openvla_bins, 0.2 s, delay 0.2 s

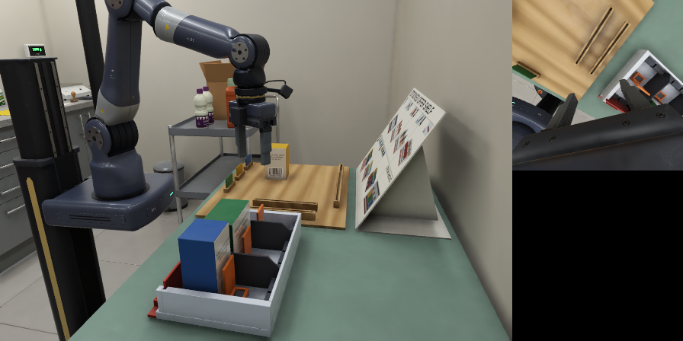R -6 -34 832, 4 95 31, 62 22 -75, 75. Base. Camera 1254, -3 -95 -32

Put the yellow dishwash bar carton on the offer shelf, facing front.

138 114 167 129 159 141 182 128 128 128
